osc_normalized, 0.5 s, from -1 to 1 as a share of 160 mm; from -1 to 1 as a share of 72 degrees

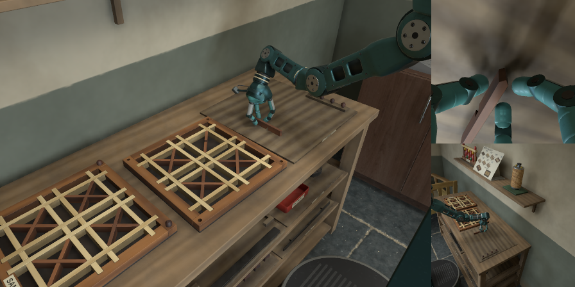R 572 -101 33, -7 -9 -99, -8 -99 10, 27, tips 0 -26 152, 17 10 153, -17 10 153. Base. Camera -98 803 745, 57 -56 -60, -70 -71 0

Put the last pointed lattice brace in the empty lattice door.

[0.001, -0.001, 0.095, 0.000, 0.000, 0.000, 0.63, 0.000, 0.000, 0.000, 0.000, 0.000, 0.000, 0.000, 0.000, 0.000, 0.000, 0.000, 0.000]
